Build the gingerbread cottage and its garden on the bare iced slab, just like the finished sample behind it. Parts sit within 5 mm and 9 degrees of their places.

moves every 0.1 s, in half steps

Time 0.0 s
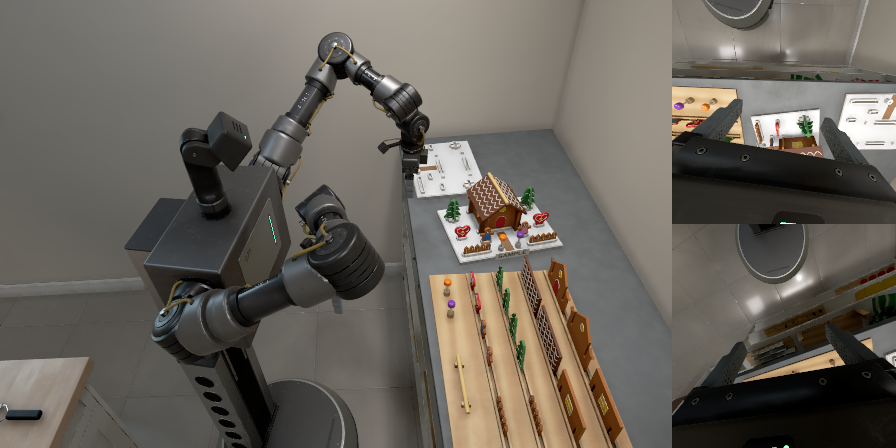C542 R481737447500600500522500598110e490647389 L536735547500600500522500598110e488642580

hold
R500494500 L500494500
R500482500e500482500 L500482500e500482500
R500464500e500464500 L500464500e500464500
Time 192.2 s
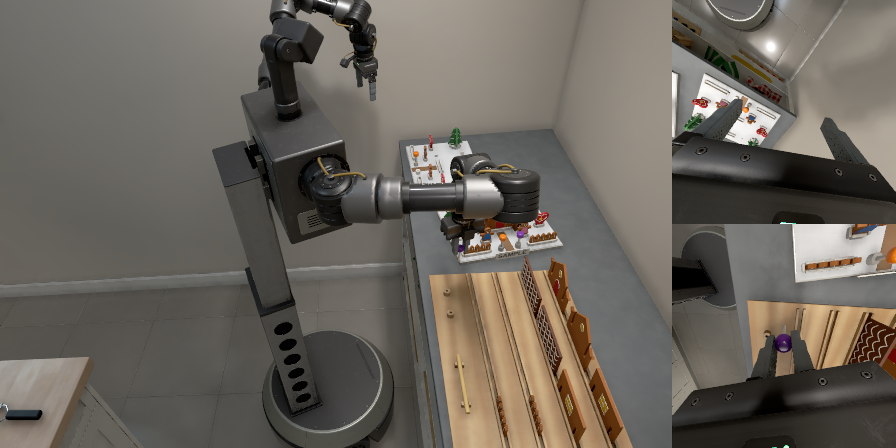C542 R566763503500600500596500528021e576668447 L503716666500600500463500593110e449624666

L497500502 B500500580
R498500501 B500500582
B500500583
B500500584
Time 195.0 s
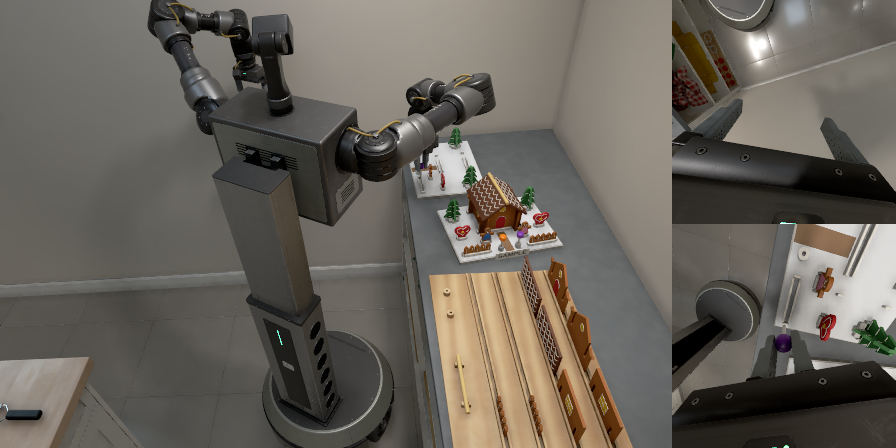C542 R551767611500600499591501541021e581672563 L402717672500600500414500551110e356624637

R505512614502562499500
R505512611502556499500
R505518597502544499500
R504526576502530499500
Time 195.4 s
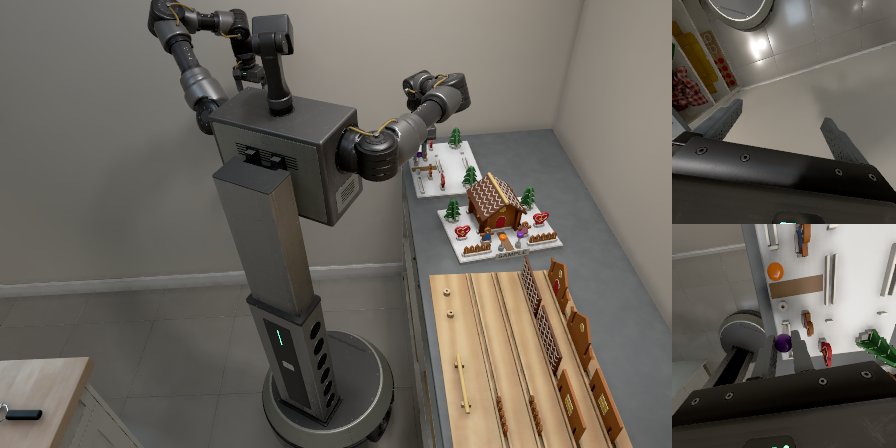C542 R552770632499600499600501507020e567677576 L402717672500600500414500551110e356624637

R503534546502516499500
R501536521
R503526505
R501510502502500499500
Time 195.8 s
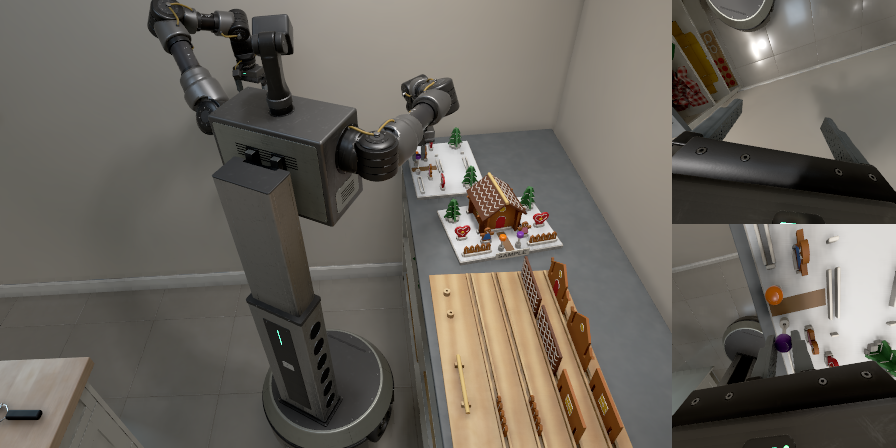C542 R552776636500600500600500502021e560682581 L402717672500600500414500551110e356624637

R502500499
hold
hold
R499502498
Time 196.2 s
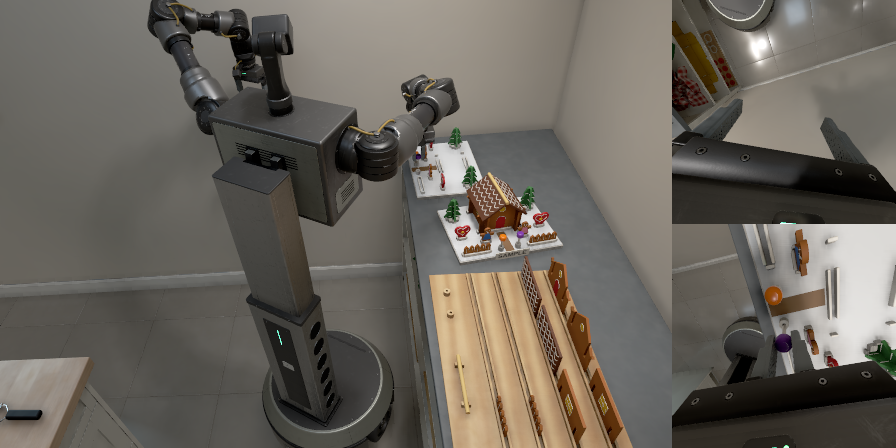C542 R552776636500600500600500502021e560682581 L402717672500600500414500551110e356624637

R501504497499500503500
R501508497
R502510499499500503500
R500512500
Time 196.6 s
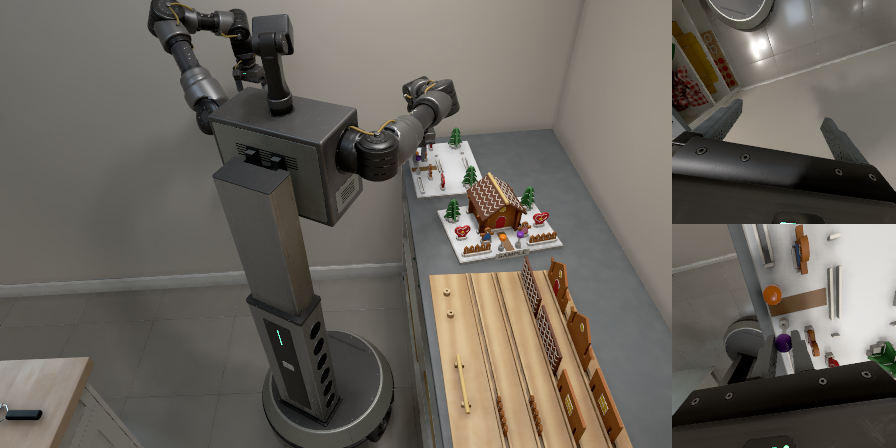C542 R553777636498600500600502502021e560683581 L402716672500600500414500551110e356624637

R498512501
R497512499
R500510500
R502510499
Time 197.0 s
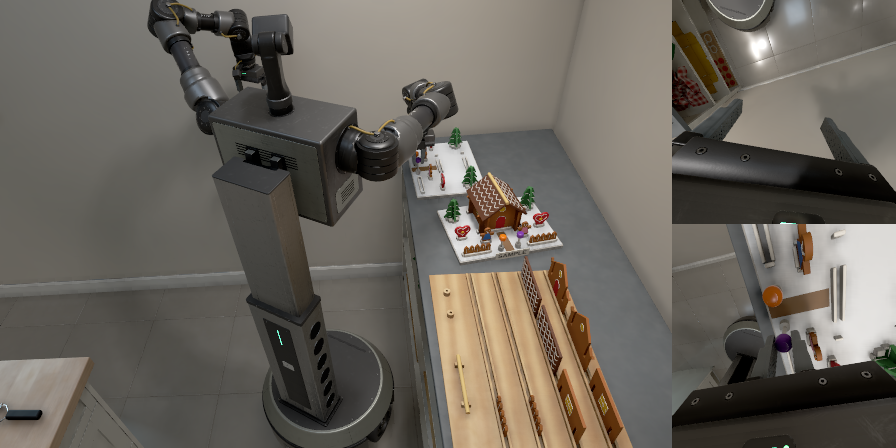C542 R552780636498600499600502502021e559685581 L402717672500600500414500551110e356624637

R502512499
R500512500
R500512500
R500508500
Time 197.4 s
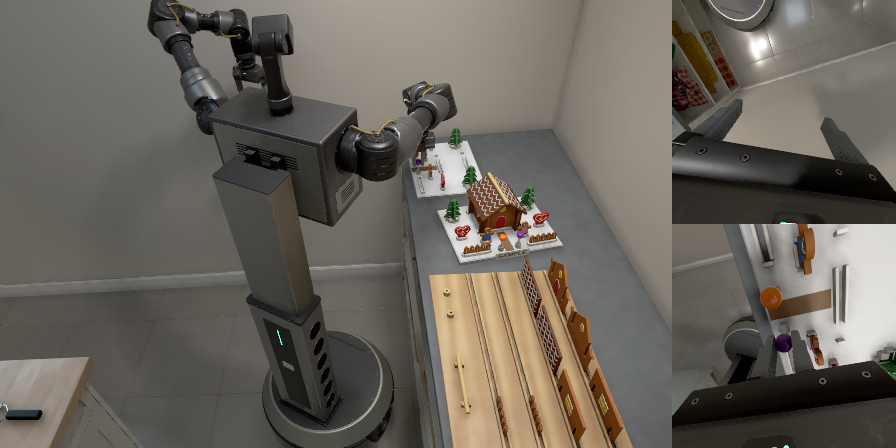C542 R552782636498600499600502502021e559687581 L402717672500600500414500551110e356624637

R500504500
hold
hold
R500502500500500500517
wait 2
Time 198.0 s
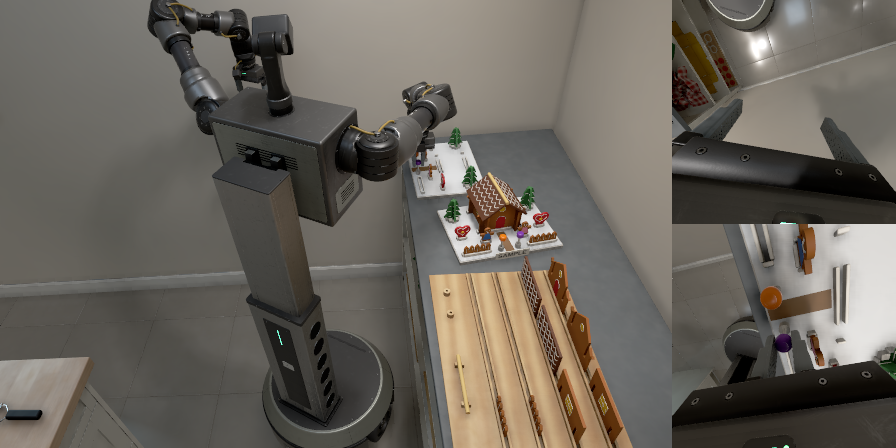C542 R552782636498600499600502502021e558687581 L402717672500600500414500551110e356624637

hold
hold
hold
R500490500
